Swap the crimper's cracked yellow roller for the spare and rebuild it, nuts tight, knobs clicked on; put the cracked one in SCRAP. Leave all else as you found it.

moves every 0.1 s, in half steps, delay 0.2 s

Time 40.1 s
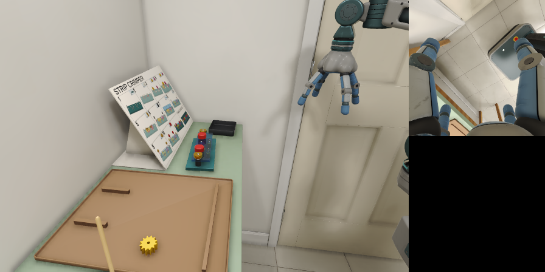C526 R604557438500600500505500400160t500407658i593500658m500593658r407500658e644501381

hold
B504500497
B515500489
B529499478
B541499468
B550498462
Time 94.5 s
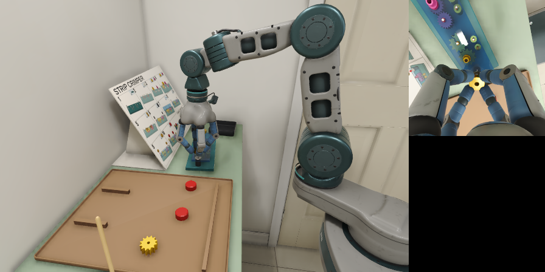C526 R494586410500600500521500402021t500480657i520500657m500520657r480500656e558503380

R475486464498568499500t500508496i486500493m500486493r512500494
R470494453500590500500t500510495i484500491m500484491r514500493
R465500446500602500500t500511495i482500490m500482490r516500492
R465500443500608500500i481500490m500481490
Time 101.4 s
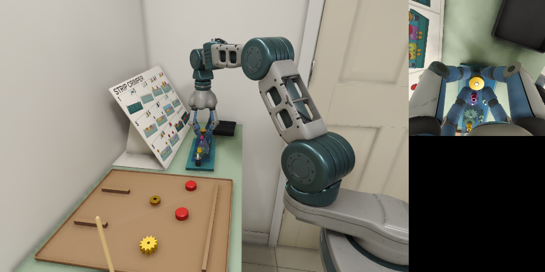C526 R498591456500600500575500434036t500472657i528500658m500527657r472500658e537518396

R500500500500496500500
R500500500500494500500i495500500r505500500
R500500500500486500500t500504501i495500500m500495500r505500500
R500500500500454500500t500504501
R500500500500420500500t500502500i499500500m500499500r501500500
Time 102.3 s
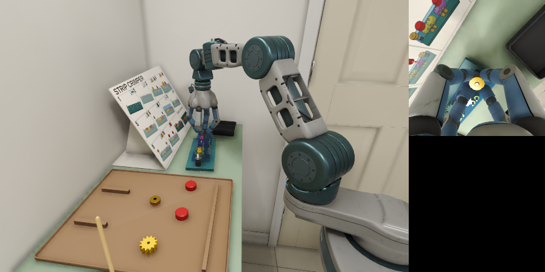C526 R498591456500600500598500481024t500478657i521500658m500522658r479500658e538517396

R500498500500386500500r520500489
R500498500500386500500
R500498500500386500500
R500498500499386502500
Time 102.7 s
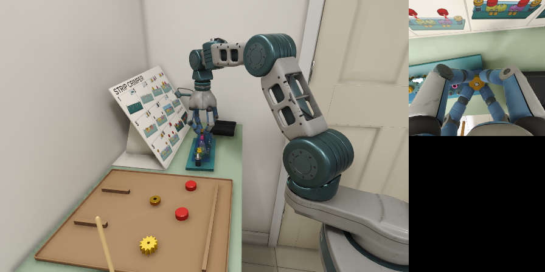C526 R498592456500600500580500560021t500480656i520500657m500520657r480500657e539516397

R500498500499386502500
R500498500500386500500
R500498500500386500500
R500498500500386500500
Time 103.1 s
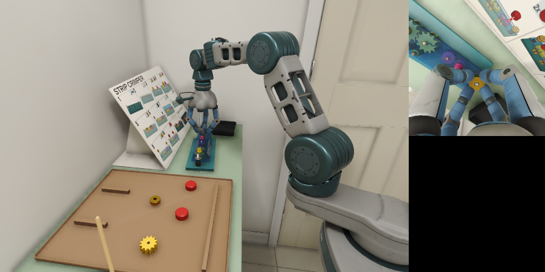C526 R498592456500600500498500600021t500480656i520500657m500520657r480500657e541515399

R500498500500386500500
R500498500500386500500
R500498500500386500500
R500498500500386500500
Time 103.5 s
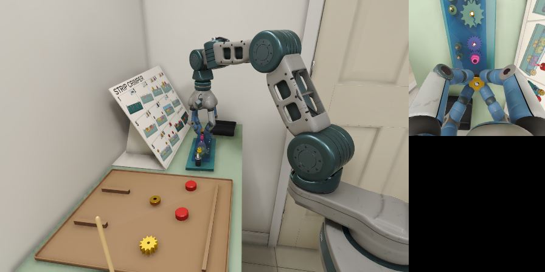C526 R498592456500600500425500566021t500480656i520500657m500520657r480500657e543514401

R500498500500386500500e515500514
R502498501500386500500
R502498501500386500500
R500498500500388500500
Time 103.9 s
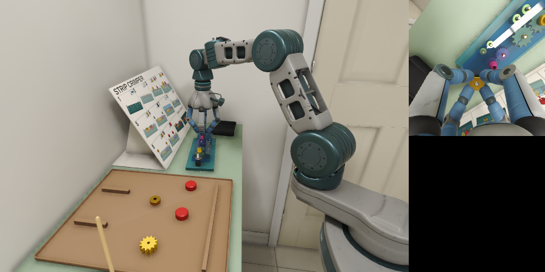C526 R498592456500600500400500498021t500480656i520500657m500520657r480500657e545514402

R500498500500388500500
R500498500500386500500
R500498500500386500500
R500498500502394501500t500507497i485500492m500486493r515500492
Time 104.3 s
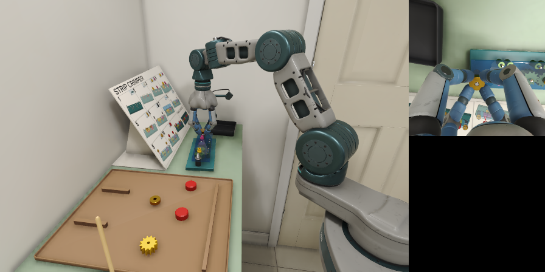C526 R498592456500600500434500425021t500480656i520500657m500520657r480500657e547514404

R500498500502434501500t500502499i495500498m500495498r505500498
R502498501500486500500t500499500i501500500m500501500r499500500
R500498500500544500500t500497500i503500500m500503500r497500500
R500500500500586500500t500497500i503500500m500503500r497500500
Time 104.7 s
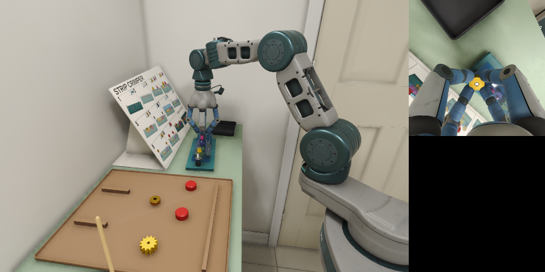C526 R498591456500600500498500400022t500480656i520500657m500520657r480500657e549515406

R500500500500608500500t500497500
R500500500500612500500t500499500
R500500500500614500500
R500500500500614500500i502500500m500501500r498500500
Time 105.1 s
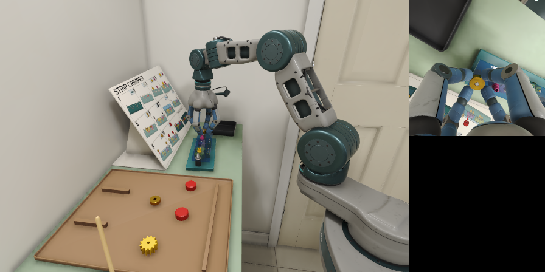C526 R498591456500600500440500420029t500476656i524500657m500524657r476500657e547514404

R498500499500614500500t500499501i503500500m500502500
R498498499500614500500t500498501r498500500
R500498500500614500500t500498501m500502500
R500500500500612500500r499500500
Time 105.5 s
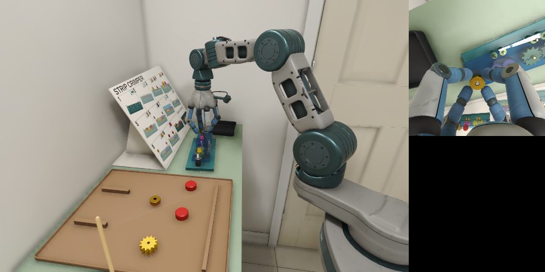C526 R498591456500600501400500491031t500475657i525500657m500525657r475500657e545514402

R500500500500612500500
R500500500500614500500t500499500
R502500501499614502500
R502500501499614502500
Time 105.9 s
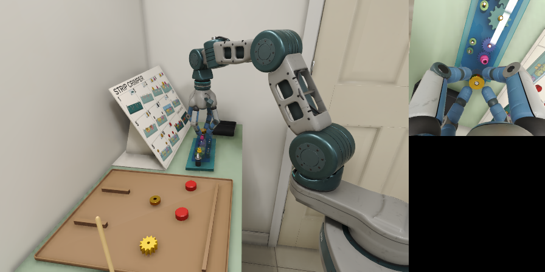C526 R498591456500600501426500567033t500474657i526500657m500526657r474500658e543514400

R500498500500614500500
R498500499500614500500
R500500500500614500500
R502500501500614500500
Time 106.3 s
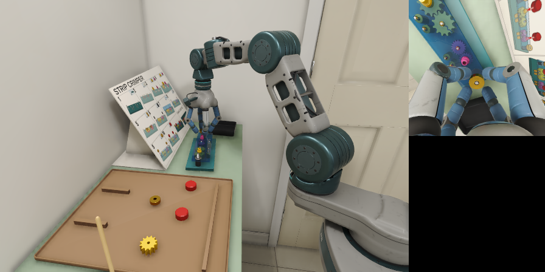C526 R498591456500600500491500600034t500473657i527500657m500526657r474500658e542515399

R500500500500612500500
R498500499500612500500
R500500500500614500500
R500498500500614500500
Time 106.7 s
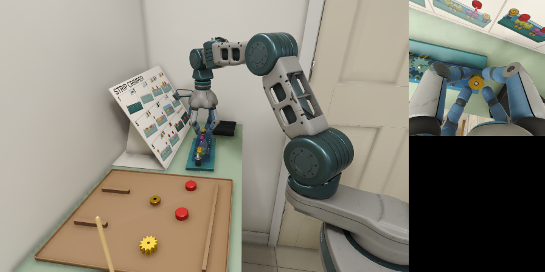C526 R498591456500600500575500566034t500473657i527500657m500526657r474500658e539516397

R501498498500614500500
R501500498500614500500
R500500500500614500500
R500500500500606500500
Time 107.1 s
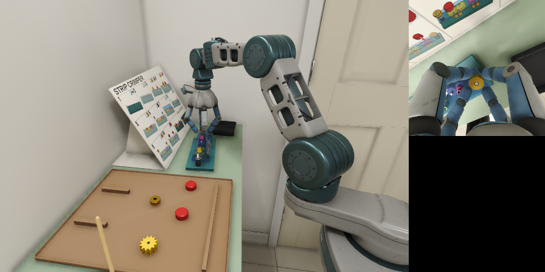C526 R498591456500600500599500488034t500473657i527500657m500526657r474500658e538517396

R500500500501566498500
R498500499501524498500
hold
hold
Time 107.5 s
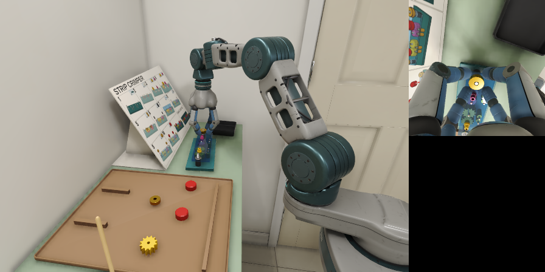C526 R498591456500600500575500434034t500473657i527500657m500526657r474500658e537518395

hold
R500500500500498500500t500505500i495500500m500496500r505500500
R502500501500496500500
R502500501500494500500t500505500m500496500r505500500
R500500500500486500500t500504500i496500500m500496500r504500500
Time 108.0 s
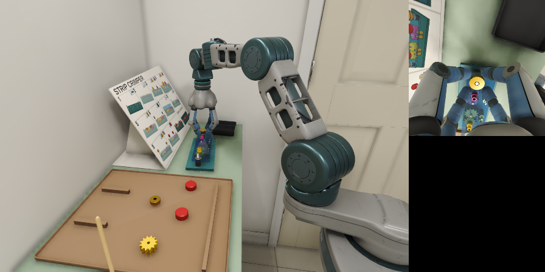C526 R498591456500600500575500434030t500476657i525500657m500525657r476500658e537518395

R500500500500454500500t500502499i496500499m500497499r505500498
R500500500500418500500t500505497i491500496m500492496r510500495
R500500500500398500500t500508495i487500493m500487493r514500492
R500500500500390500500t500509495i485500492m500486493r515500492
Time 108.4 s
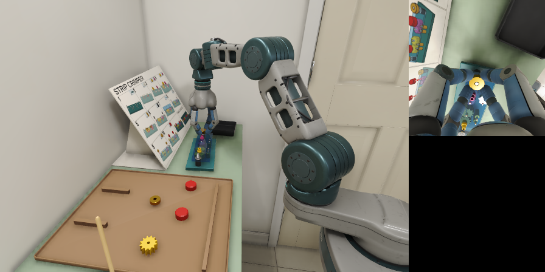C526 R498591456500600500589500454025t500478657i521500658m500522657r478500658e537517396

R500500500499386502500t500510495i484500491m500485492r517500491
R500500500499386502500t500511495i483500491m500483491r519500490
R500500500500386500500i482500490r520500490
R500500500500386500500
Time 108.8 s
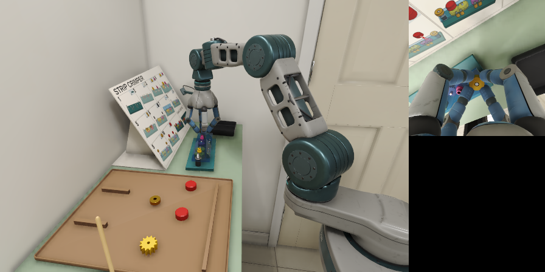C526 R498591456500600500597500522022t500480656i520500656m500520656r479500657e539516397

R500500500500386500500
R502500501500386500500
R502500501500386500500
R502500501500386500500
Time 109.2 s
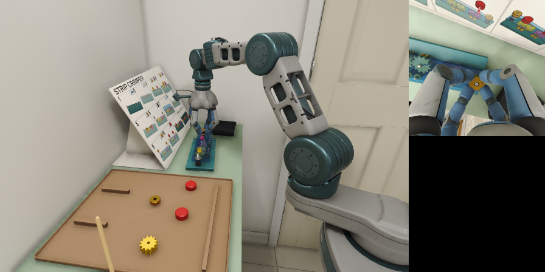C526 R498591456500600500548500588021t500480656i520500656m500520656r480500657e540515398

R502500501500386500500
R500500500500388500500
R500500500500388500500
R502500501500386500500
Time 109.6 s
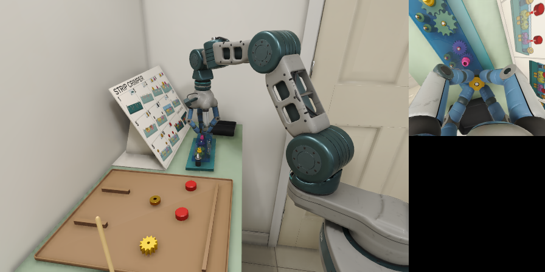C526 R498591456500600501467499594021t500480656i520500656m500520656r480500657e542514399

R502500501500386500500
R500500500500386500500
R499500502501386498500
R499500502501386498500
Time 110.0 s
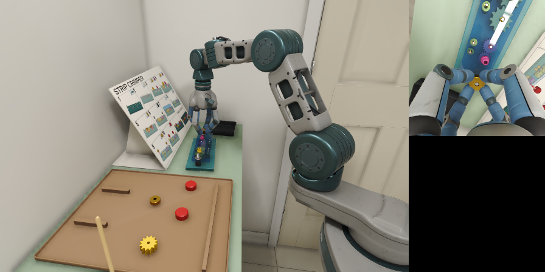C526 R498591456499600500404499530021t500480656i520500656m500520656r480500657e545514401

R500500500500386500500
R500500500500386500500
R500500500500386500500
R499500502500386500500
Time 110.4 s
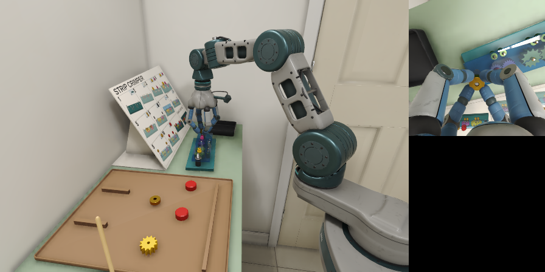C526 R498591456500600500414500449021t500480656i520500656m500520656r480500657e547514403

R500500500500386500500
R500500500500394500500t500508497i486500493m500487494r515500493
R500500500500434500500t500503499i495500498m500496498r505500498
R500500500500486500500t500499500i501500500m500501500r499500500
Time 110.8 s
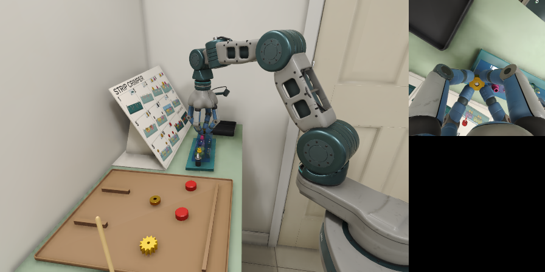C526 R498591456500600500471500404021t500480656i520500656m500520656r480500657e548514405

R500500500500544500500t500497500i503500500m500503500r497500500
R498500499500586500500
R498498499500608500500e496500495
R500498500500614500500
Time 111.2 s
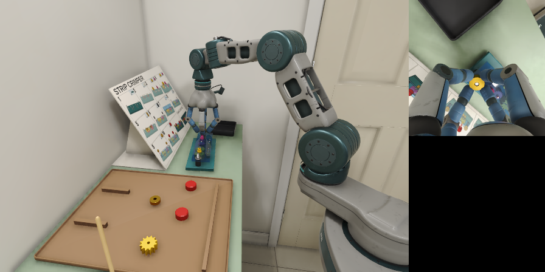C526 R498591456500600500486500401025t500478656i522500657m500522656r478500657e548514405

R502500501500614500500
R500500500500614500500i501500500r499500500
R498500499500614500500t500498500i502500500m500501500r498500500
R500498500500614500500t500498501i503500501m500502501r497500500
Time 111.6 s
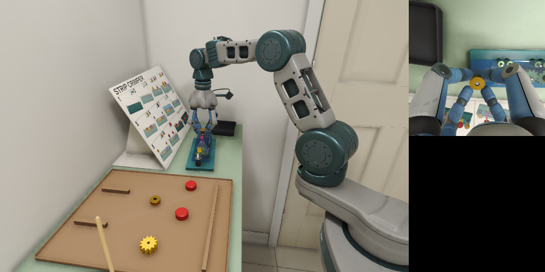C526 R498591456500600500418500442028t500477656i523500656m500524656r476500657e547514404

R500498500500614500500t500497501m500503501
R502498501500614500500
R502500501500612500500
R500500500500612500500i501500500
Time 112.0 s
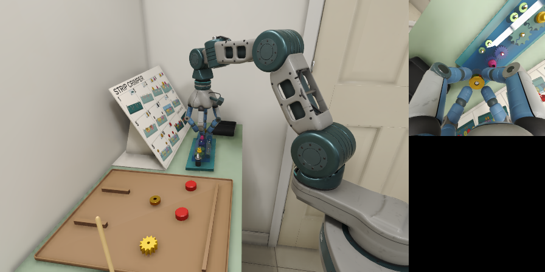C526 R498591456500600500402500522031t500475657i525500657m500525657r474500657e545514401

R500500500500614500500
R500500500500614500500
R500500500500614500500
R500500500500614500500
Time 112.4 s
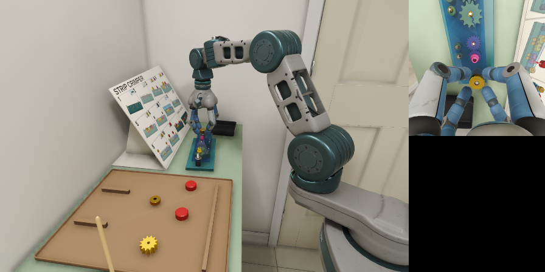C526 R498591456500600500460500592034t500473657i526500657m500526657r473500657e542515399

R500500500500614500500
R500500500500612500500
R498500499500612500500
R500500500502614501500
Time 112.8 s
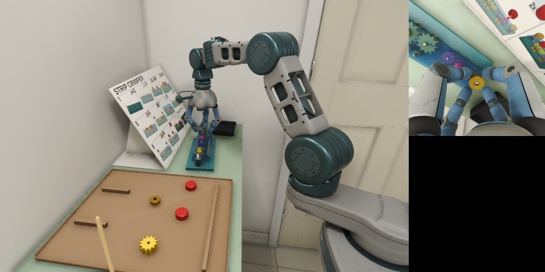C526 R498591456500600500532500595034t500473657i527500657m500526657r473500657e540515398

R500500500502614501500
R500498500500614500500
R500500500500614500500
R500500500500614500500
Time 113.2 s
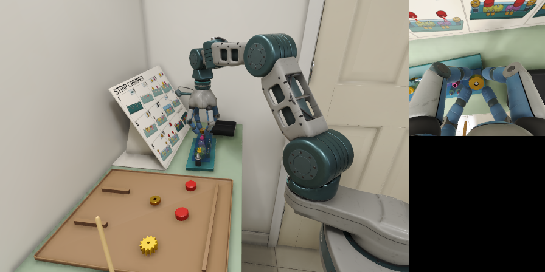C526 R498591456500600500595500530034t500473657i527500657m500526657r473500657e539517397

R500500500500614500500
R500500500500606500500
R500500500500566500500
R499500497500524500500
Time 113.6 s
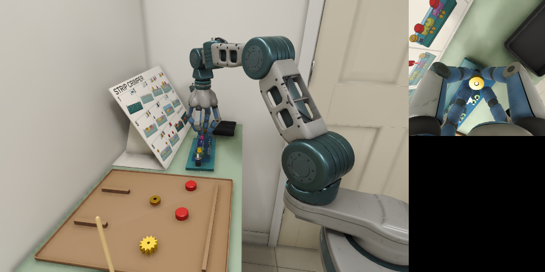C526 R498591456500600500591500458034t500473657i527500657m500526657r473500657e538518396

R500500500
hold
hold
R500500500500498500500t500505500i495500500m500496500r504500500
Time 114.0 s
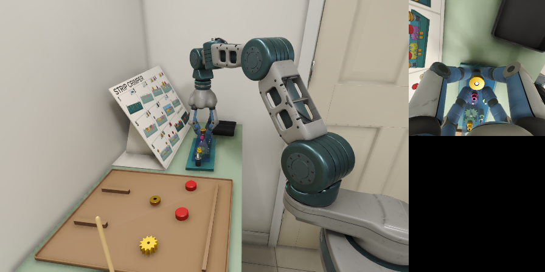C526 R498591456500600500574500433034t500473657i527500657m500526657r473500657e537518395

R500500500500496500500
R500500500500494500500t500505500
R500500500500486500500t500504500i496500500m500496500r504500500
R500500500500454500500t500502499i497500499m500497499r502500499
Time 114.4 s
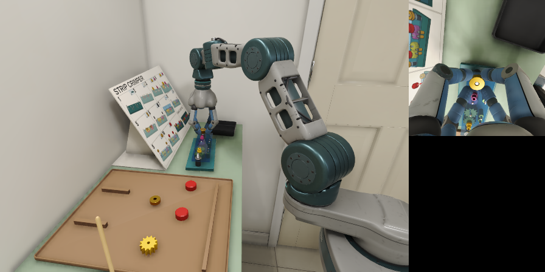C526 R498591456500600500576500435027t500478657i523500657m500524657r476500657e537518396

R500500500500418500500t500506496i489500495m500489495r510500495
R500502500500398500500t500511494i482500491m500482491r517500491
R500500500500390500500t500513493i480500489m500480489r519500490
R501500498500386500500t500512494i481500490m500481490
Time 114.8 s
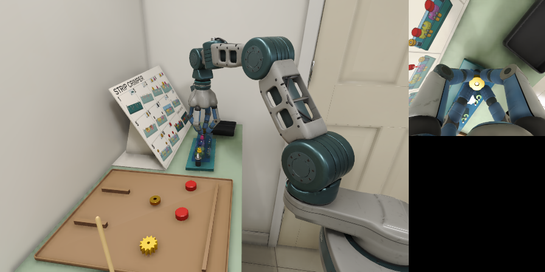C526 R498591456500600500598500481023t500480656i520500657m500521657r479500656e538517396

R503500499500386500500
R502500501500386500500t500511495
R502500501500386500500
R502500501499386502500
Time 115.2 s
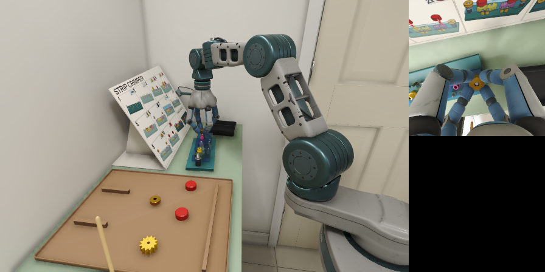C526 R498591456500600500586500551022t500480656i520500656m500521656r479500656e539516397

R502500501500386500500
R502500501500386500500
R502500501500386500500
R502500501500386500500
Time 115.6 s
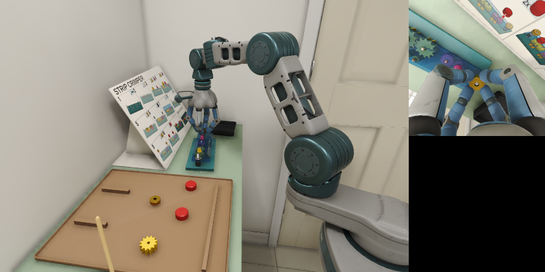C526 R498591455500600501519499598022t500480656i520500656m500521656r479500656e541515398

R502500501500388500500
R501500503498388499500
R501500503498386499500
R501500503500386500500
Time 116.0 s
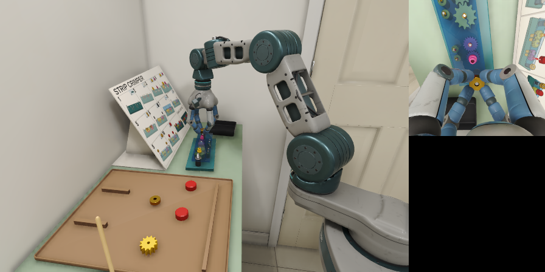C526 R498591455500600500432500573022t500480656i520500656m500521656r479500656e543514400

R499500502502386501500
R499500502500386500500
R499500502500386500500
R499500502500386500500
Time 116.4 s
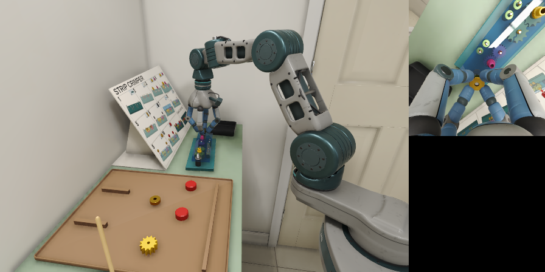C526 R498591455500600500400500509022t500480656i520500656m500521656r479500656e545514401

R499500502502386501500
R497500501502386501500
R498500499500394500500t500508496i486500493m500486493r513500494
R498500499500434500500t500503499i495500498m500495498r505500498
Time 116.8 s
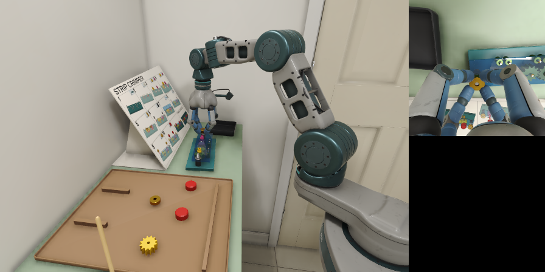C526 R498591456500600500434500425022t500480656i520500656m500521656r479500656e547514404

R498500499500486500500t500499500i501500500m500501500r499500500
R498500499500544500500t500497500i503500500m500503500r497500500
R498500499500586500500
R500500500500608500500
